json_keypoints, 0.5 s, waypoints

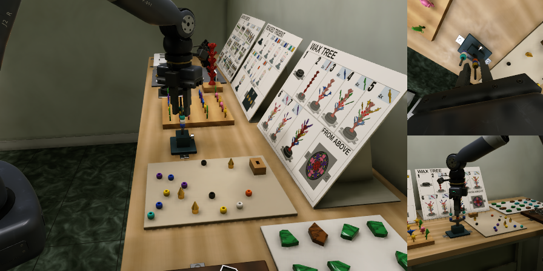R 571 64 109, 0 0 -100, 40 -92 0, 24. Base. Camera 102 -608 420, 57 70 -43, 77 -63 -1
{"arm": {"points": [571.3, 65.0, 229.2, 562.3, 84.7, 109.1, 579.8, 44.3, 109.3]}, "base": [0.0, 0.0, 0.000]}

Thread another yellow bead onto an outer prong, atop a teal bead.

{"arm": {"points": [570.9, 61.9, 275.8, 561.9, 81.6, 155.8, 579.4, 41.2, 155.9]}, "base": [0.2, 0.0, 0.000]}
